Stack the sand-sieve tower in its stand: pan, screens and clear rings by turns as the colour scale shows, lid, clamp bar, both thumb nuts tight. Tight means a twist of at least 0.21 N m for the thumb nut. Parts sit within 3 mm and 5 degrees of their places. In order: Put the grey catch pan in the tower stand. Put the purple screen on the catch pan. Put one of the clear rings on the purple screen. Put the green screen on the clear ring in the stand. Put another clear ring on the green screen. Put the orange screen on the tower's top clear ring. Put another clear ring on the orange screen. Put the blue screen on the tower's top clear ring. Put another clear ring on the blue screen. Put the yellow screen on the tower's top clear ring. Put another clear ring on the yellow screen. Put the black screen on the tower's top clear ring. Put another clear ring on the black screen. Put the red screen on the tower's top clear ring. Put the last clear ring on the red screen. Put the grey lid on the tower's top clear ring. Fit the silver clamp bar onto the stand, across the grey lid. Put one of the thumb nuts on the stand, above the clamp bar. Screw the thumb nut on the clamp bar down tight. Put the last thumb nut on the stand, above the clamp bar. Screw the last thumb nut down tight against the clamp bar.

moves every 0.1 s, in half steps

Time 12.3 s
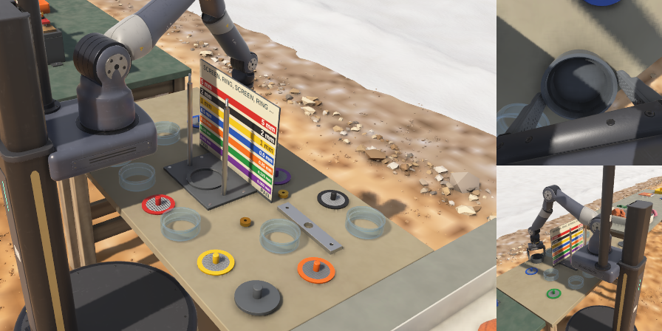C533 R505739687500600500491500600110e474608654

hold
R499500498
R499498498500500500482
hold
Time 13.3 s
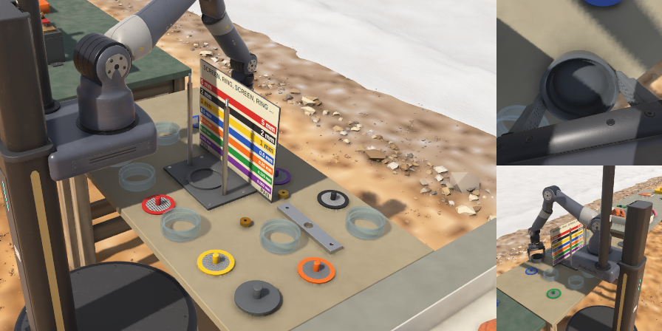C533 R504738687499600500491500600103e473608654

R449448500500494500500
R421456500500492500500
R405464501500490500500
R398472500500490500500
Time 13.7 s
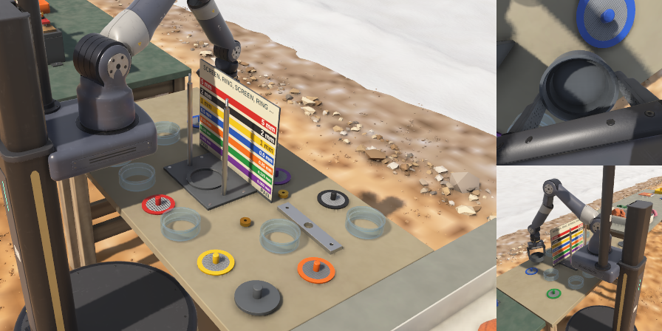C533 R489729688500600500485500599103e463596655

R397476496500490500500
R398478489500488500500
R413480475501488502500
R427482464501490502500
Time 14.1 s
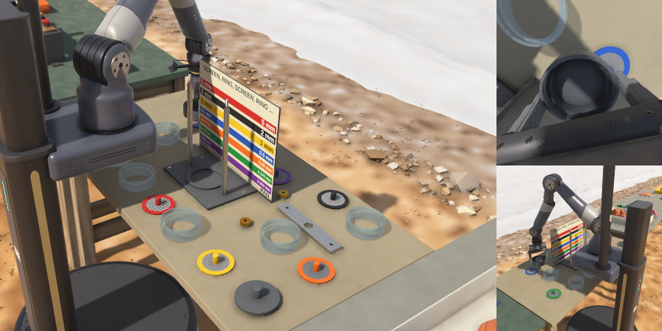C533 R468724685500600500477500597103e451588656

R452484459500490500500
R472488461500492500500
R487492475
R497496490
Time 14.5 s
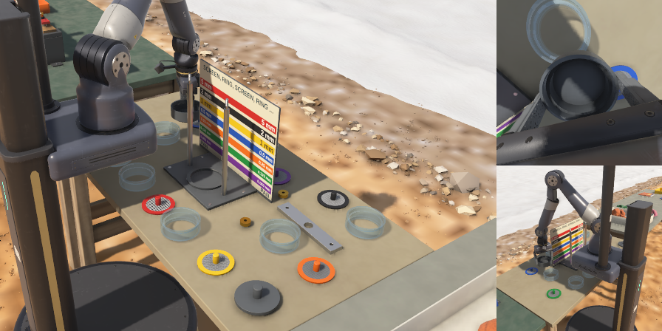C533 R460722678500600500472500596103e447583653

hold
hold
hold
B499500500
B492496500
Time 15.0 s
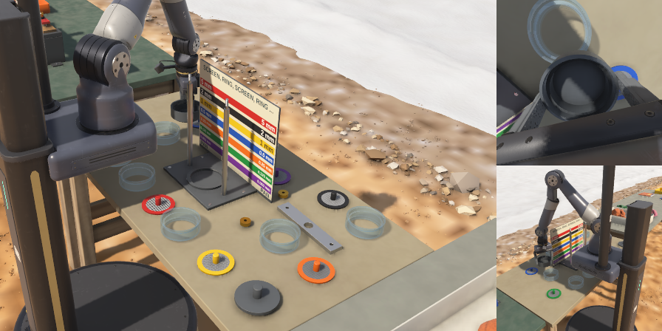C533 R460722678500600500472500596103e447583653

B478491500
B464485500
B454481500
B451479501
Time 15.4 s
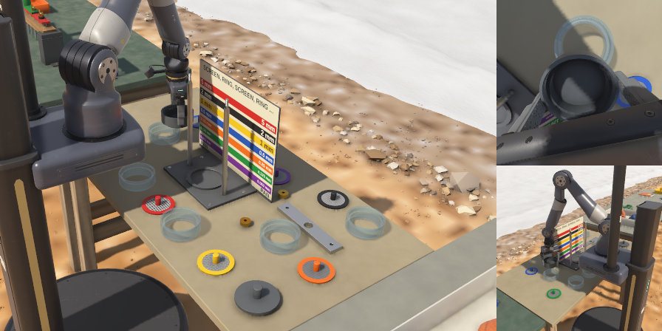C533 R452722665500600500472500596103e439583641

B454480501
B463484500
B476490500
B491496500
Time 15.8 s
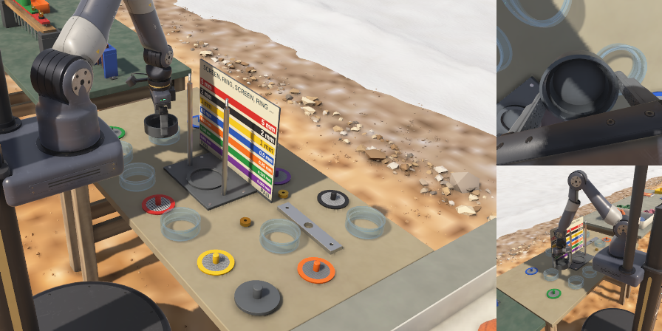C533 R442721650500600501472500596103e430583626

R502502503498498501500
hold
hold
hold
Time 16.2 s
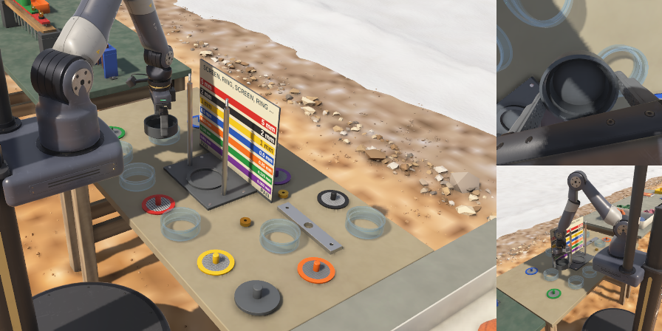C533 R442722651500600500471500596103e430583626

R502498468500496500500
R509500437500492500500
R512500411502488499500
R516500398500486500500
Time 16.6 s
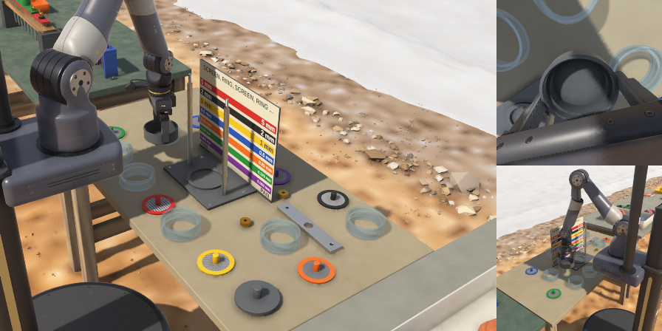C533 R444722639500600500466500594103e433581621

R522500392500486500500
R531502391500486500500
R547504400499484498500
R567508414499482498500
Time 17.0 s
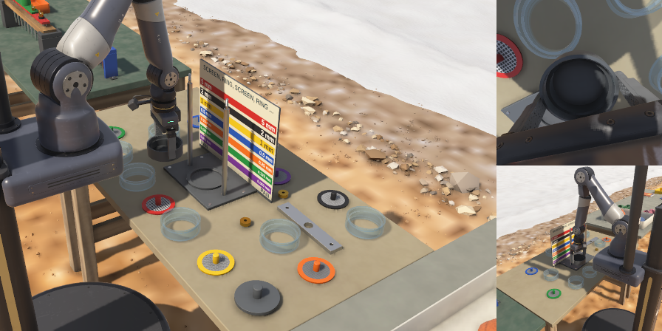C533 R451723617500600501455499589103e445580610

R584514434497484499500
R597520452497484499500
R595524476499486498500
R584526497500490500500
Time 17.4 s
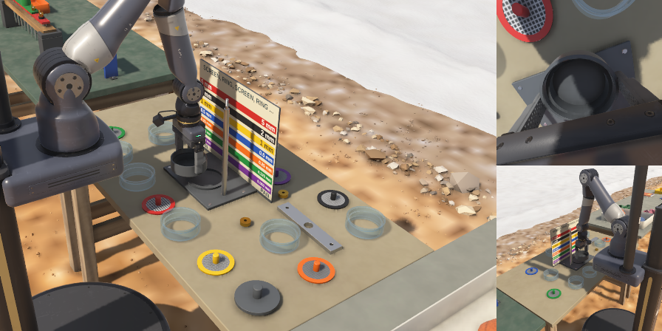C533 R470727606500600500445500584103e458585599

R565524515500494500500
R546518522
R524508516499498498500
hold
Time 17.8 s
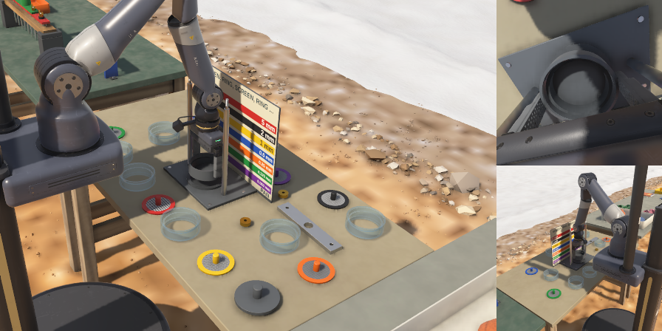C533 R480731610500600500442500582103e463590600

R500498500502500499500
hold
hold
R496500498
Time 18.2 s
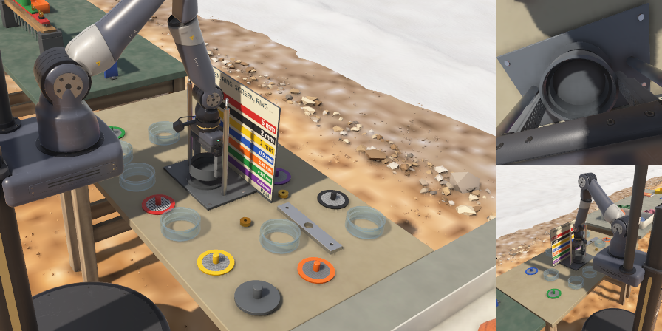C533 R481731610500600501442500582103e463590600

R495502499
R496512500
R497522499
R499522498500498500500
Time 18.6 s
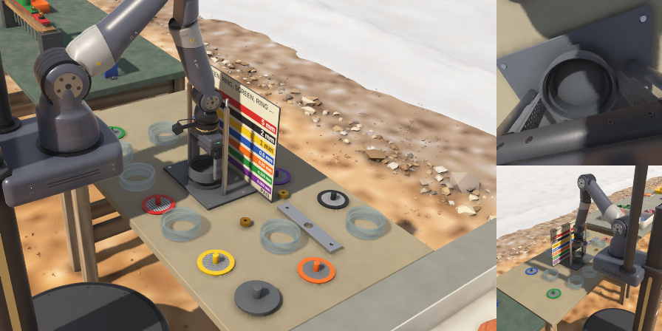C533 R480734610500600500442500582103e464593601

R499516498
R499510498
R500504500
hold
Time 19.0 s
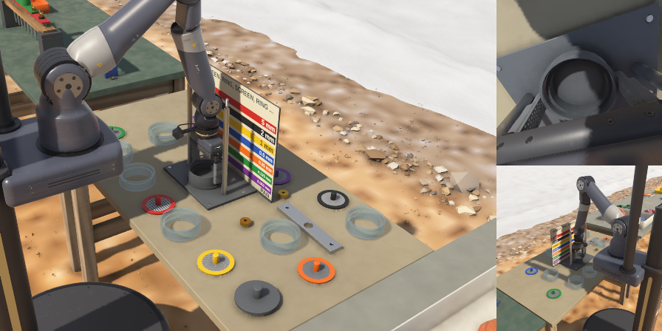C533 R480737610500600500442499581103e466595602

hold
R499500498499500498510
hold
hold
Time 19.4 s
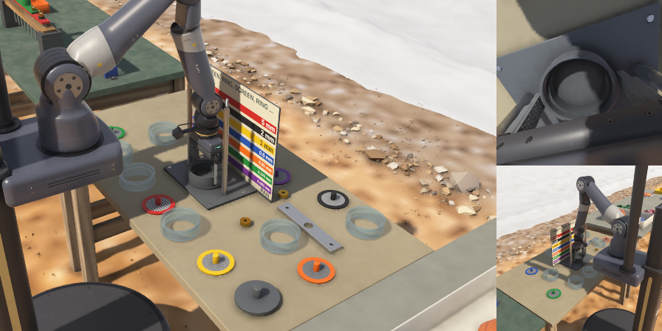C533 R480737610500600500442500581110e466595602

hold
R495488496
R487464489
R477452477500504500460
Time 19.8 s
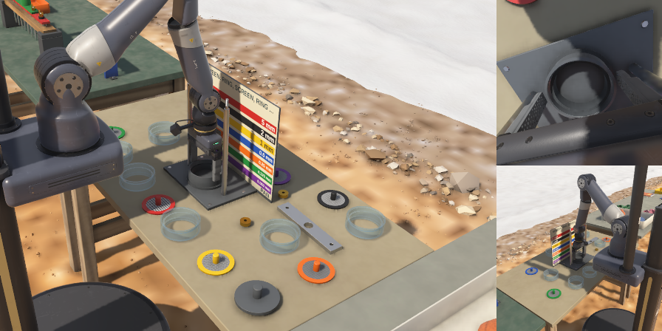C533 R478732608500600500442500581110e464592601

R468454458500508500460
R471464436500512500460
R481478413500518500460
R497488402500520500460
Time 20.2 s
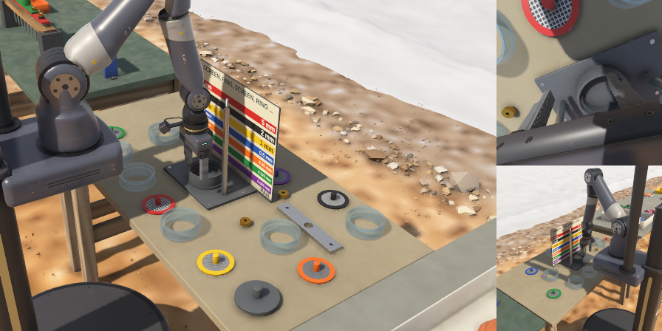C533 R473726593500600500451500587079e461584591

R513496401500520500460
R534500408500522500460
R553502417500522500500
R568504427500522500500
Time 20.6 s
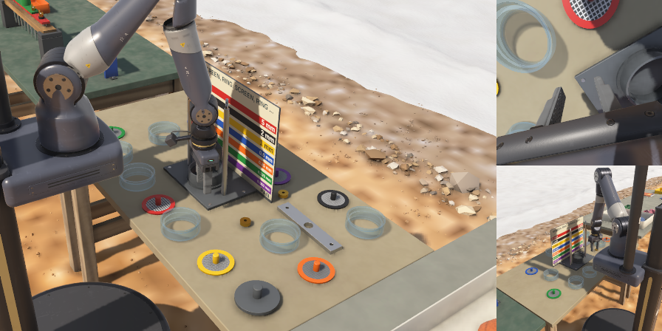C533 R482726574500600501466499594043e465584574

R576504436498520501500
R577504450498520501500
R574502463499520498500
R562502475499516498500
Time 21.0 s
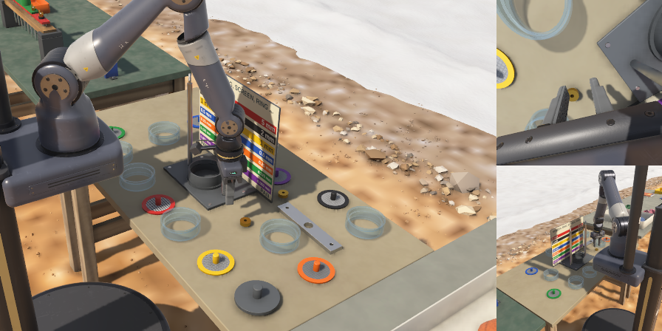C533 R498727564500600500480500598035e469588565

R551500484500512500500
R533500492500508500500
R514500496
hold
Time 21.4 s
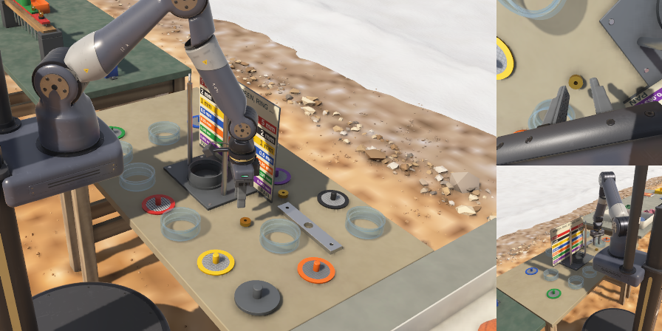C533 R504727562500600500485500599035e471591563

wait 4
R499498503
hold
hold
hold
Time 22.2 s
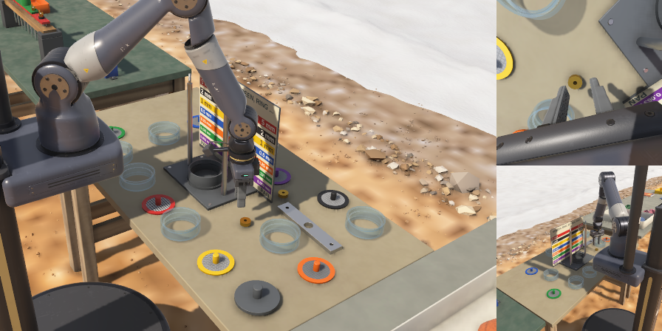C533 R504727563500600500485500599035e471591564

B503498500
B512490500
B524480500
B534472500
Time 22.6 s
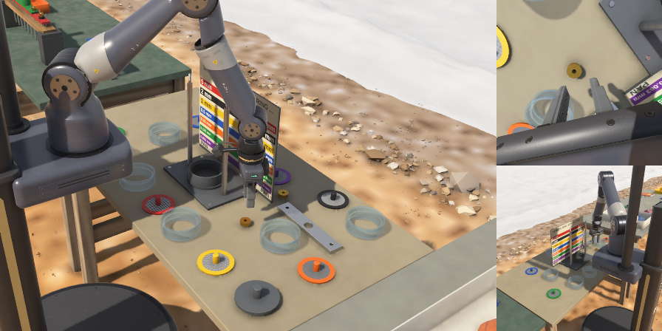C533 R513727562500600500485500599035e478591563

B540467501
B542465501
B540466500
B534471500
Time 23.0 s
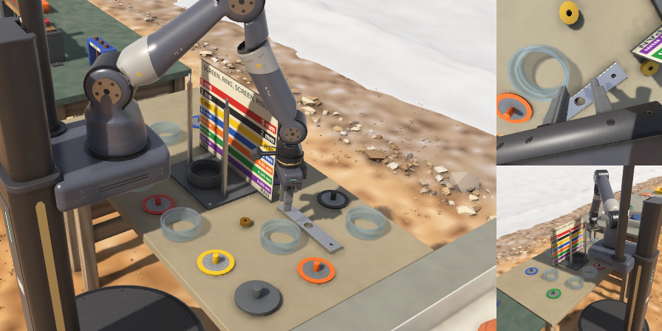C533 R537727560500600500485500599035e501591561

B523480501
B511491500
hold
R496498500
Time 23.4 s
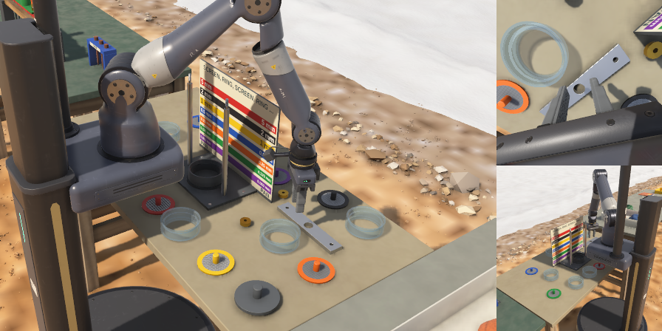C533 R542727560500600500485500599035e509590560

hold
hold
hold
hold
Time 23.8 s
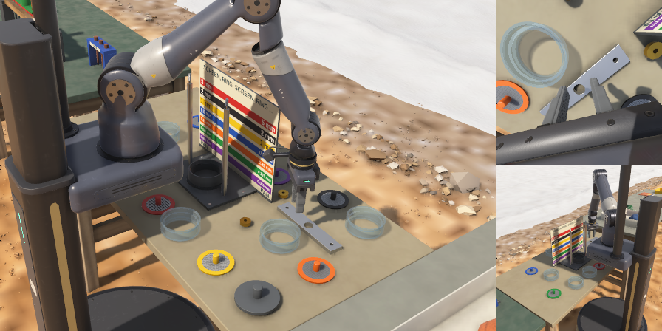C533 R542727560500600500485500599035e509591560

R517500518500504500500
R539502538500510500500
R553506554500514500500
R558506566500518500500
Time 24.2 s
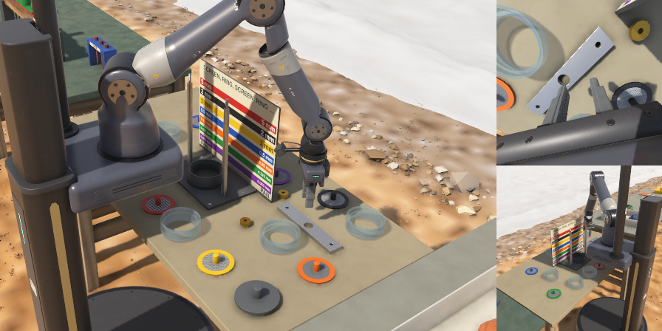C533 R551728568500600500493500600035e511594565

R547506579500520500500
R528504586502520499500
R500504591502518499500
R473506591502516499500
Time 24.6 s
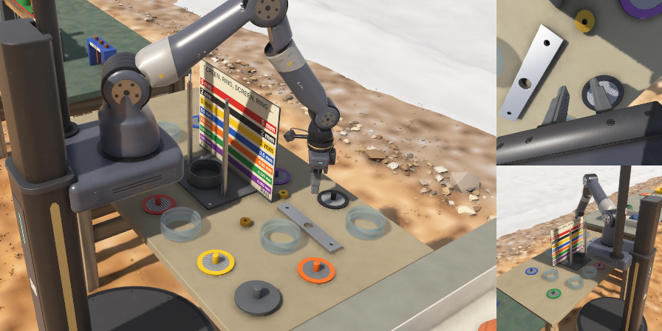C533 R555730587500600500507500600035e513598577

R453506589500516500500
R443504585500514500500
R439504581502512499500
R439504578502512499500
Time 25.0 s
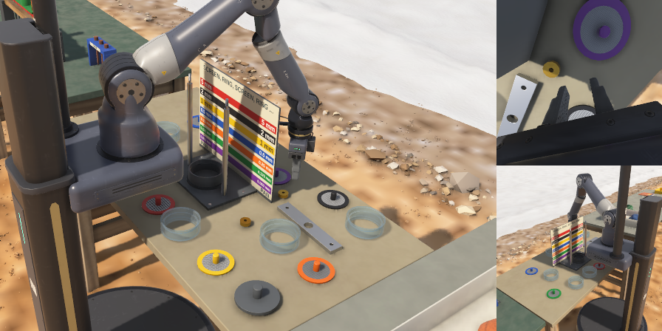C533 R543731606500600500518500598035e508597590

R444502570501512502500
R451502562501510502500
R459502548
R469502535502504499500
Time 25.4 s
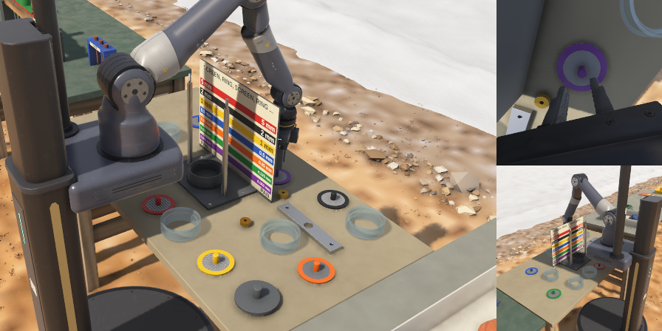C533 R533732618500600500524500597035e503596600

R483500519502504499500
hold
hold
hold
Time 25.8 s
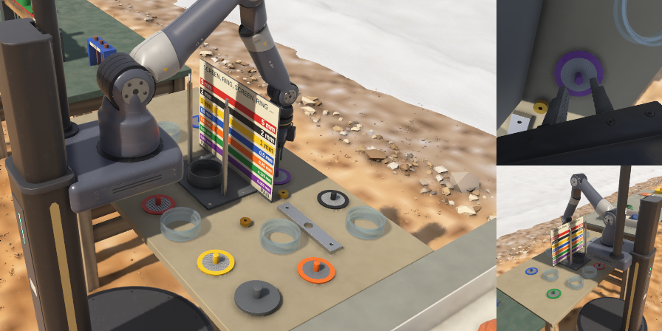C533 R532732620500600500525500597035e502596602

hold
hold
R498498497
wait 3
R499510498
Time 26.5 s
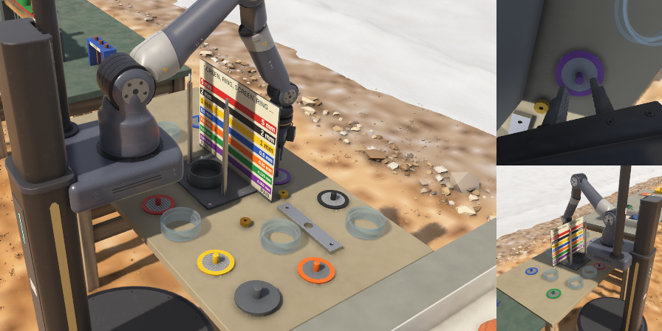C533 R532732619500600500525500597035e502596602

R499522498
R500532500
R500536500500500500500
R499532498
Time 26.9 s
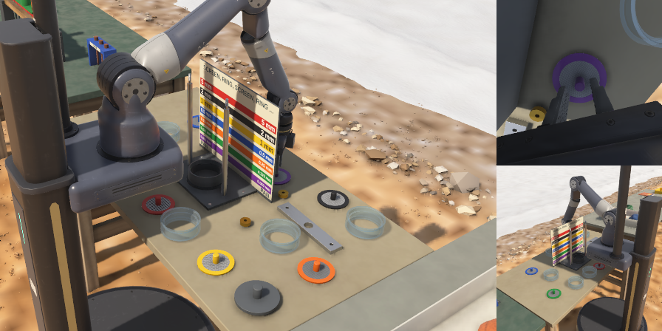C533 R532738620500600500525500597035e505601603

R499524498
R499514498
R500506500
R500500500
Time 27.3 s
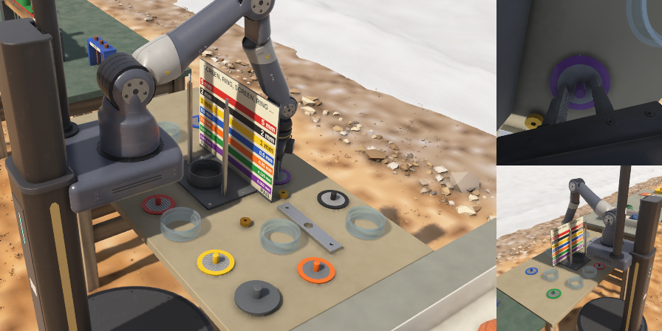C533 R532742620500600500525500597035e506604604

hold
R499498498500500500473
hold
hold
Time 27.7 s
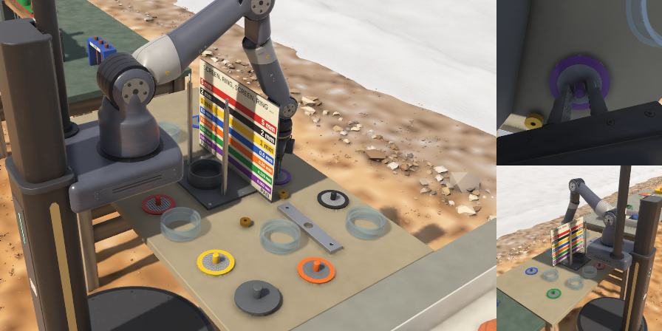C533 R532742620500600500525500597021e506604604

hold
hold
hold
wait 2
R503478493
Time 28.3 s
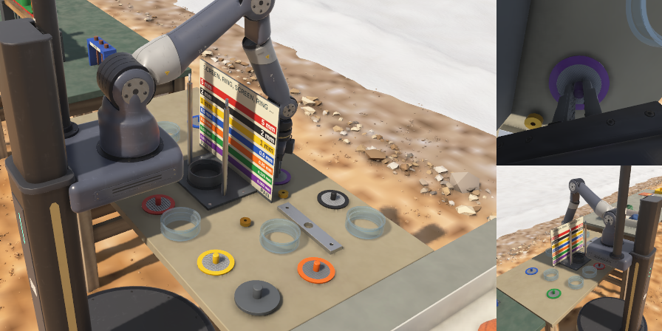C533 R532742619500600500525500597015e506604604

R510456485500498500500
R525450464500492500500
R540458446500488500500
R552468432500486500500
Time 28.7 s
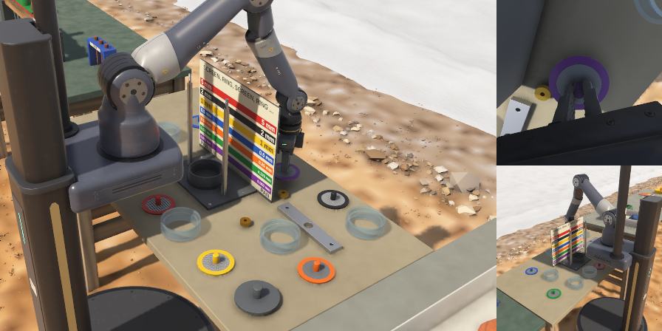C533 R539732611500600500519500598015e506597597

R556474425500484500500
R556480422500484500500
R556482422499484498500
R553484422499484498500
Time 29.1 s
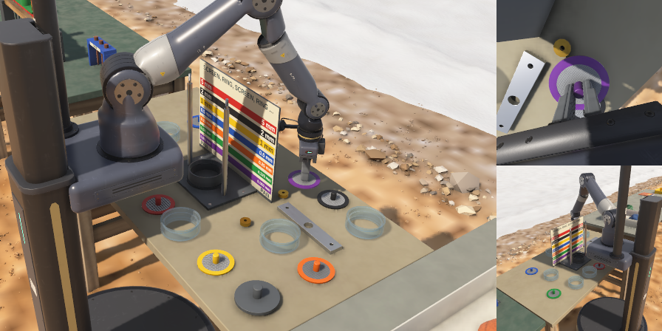C533 R551728594500600501507499600015e510596584

R548484420497484499500
R538486424498484501500
R527488433500484500500
R518490445499486498500
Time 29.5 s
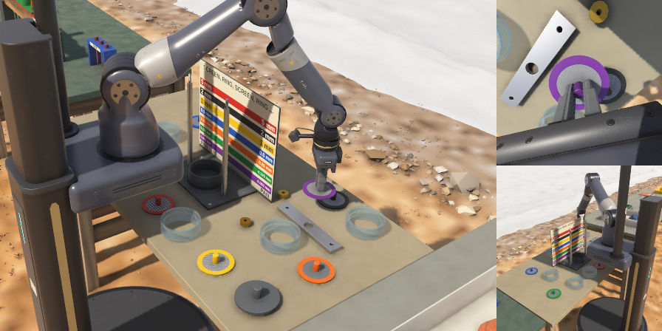C533 R559725579500600500495500600015e512597573

R511492456499490498500
R505494476
hold
hold
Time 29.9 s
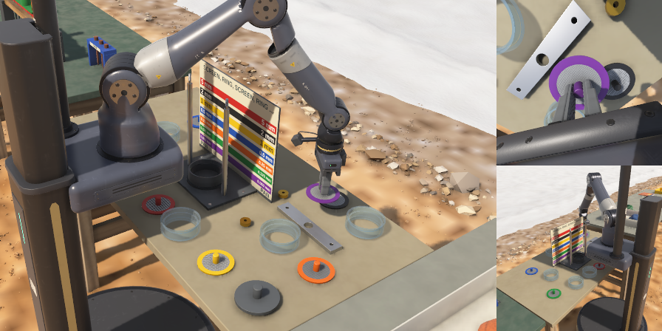C533 R561725575500600500491500600015e512596570

R497500499
B499500500
B493501500
B482503500
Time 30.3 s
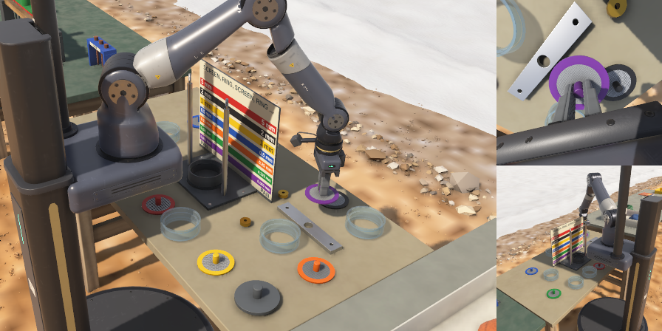C533 R559725574500600500492500600015e512596569

B469506501
B457508501
B448509501
B442510501
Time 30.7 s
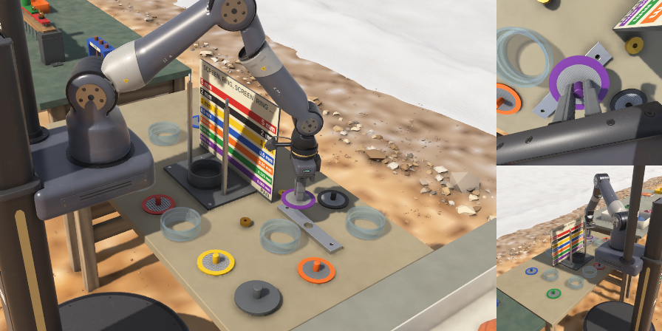C533 R540725565500600500491500600015e495596562

B440511502
B439511502
B442510501
B448509501
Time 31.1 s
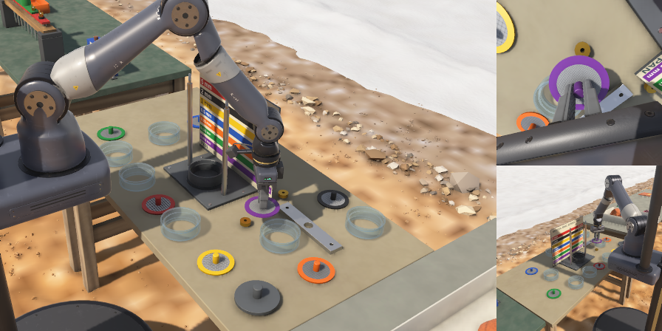C533 R516725555500600500491500600015e471596551

B456508501
B466506501
B478504500
hold
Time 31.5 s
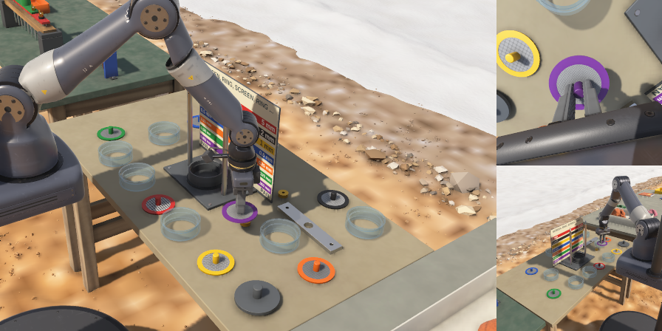C533 R504724550500600500491500600015e457596545

hold
hold
hold
hold
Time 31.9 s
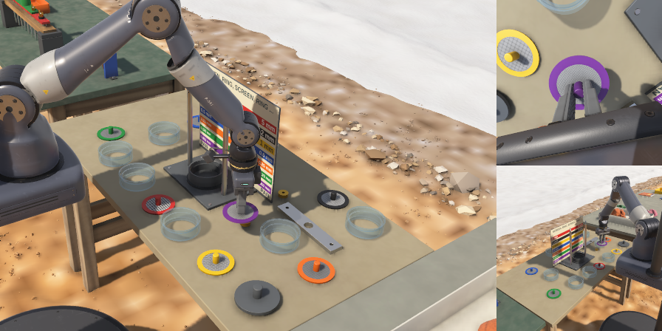C533 R505725550500600500491500600015e457596545

R480496517500496500500
R460496538500490500500
R444494554500484500500
R435494562500482500500
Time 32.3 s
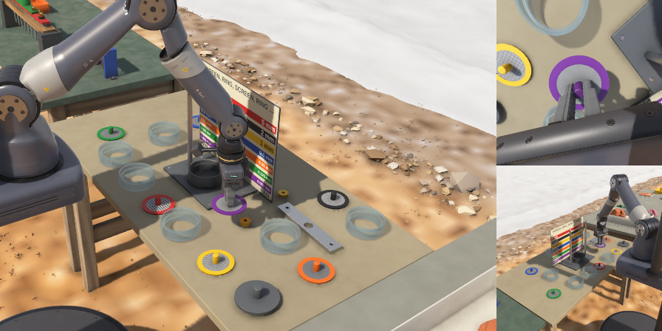C533 R496724559500600500482500598015e454593550

R427494569500482500500
R428494571500480500500
R429492572502480499500
R432492578503480501500
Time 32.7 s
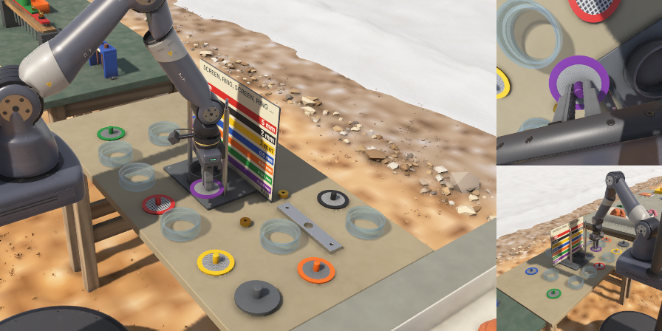C533 R480723575501600500468500595015e447588560

R442494583501480502500
R460496589500480500500
R479498594500478500500
R499502596501478502500
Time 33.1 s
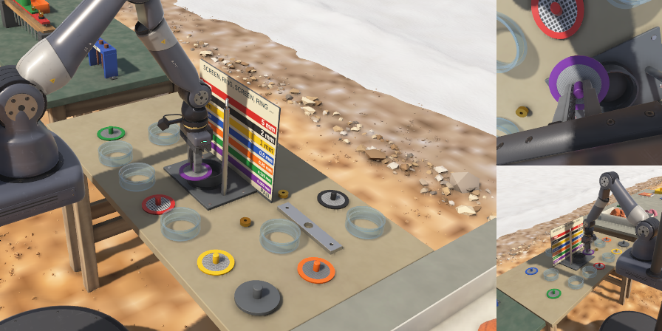C533 R473722595500600500453501588015e441587573

R515508584501480502500
R525514569502484499500
R527516549502488499500
R525514534500490500500
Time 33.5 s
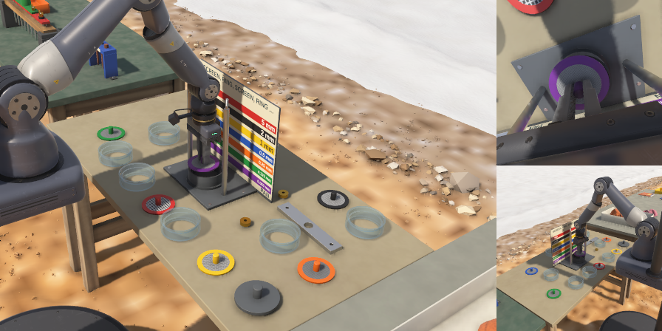C533 R479726608500600500443500582015e442594581

R515508517500494500500
hold
R500498496502500499500
hold
